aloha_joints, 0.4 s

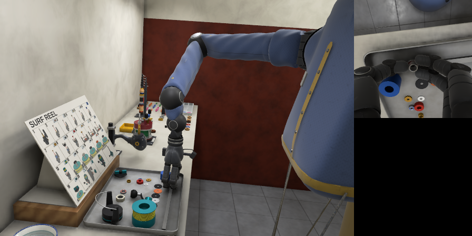R joints 91 41 -122 125 -63 -16 84, 542 -193 9, -1 1 -100, 8 100 1, 12, tips 0 -20 159, 15 13 161, -15 15 160. Torso joints 729. Base. Camera 376 808 578, 16 -95 -27, -98 -18 7
[1.586, 0.708, -2.125, 2.173, -1.092, -0.280, 1.469, 0.08, 0.000, -0.020, 0.159, 0.015, 0.013, 0.161, -0.015, 0.015, 0.160, 0.729, 0.000, 0.000, 0.000]

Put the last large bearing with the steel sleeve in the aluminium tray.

[1.586, 0.709, -2.125, 2.174, -1.090, -0.283, 1.469, 0.14, 0.000, -0.025, 0.159, 0.015, 0.019, 0.161, -0.015, 0.021, 0.160, 0.729, 0.000, 0.000, 0.000]
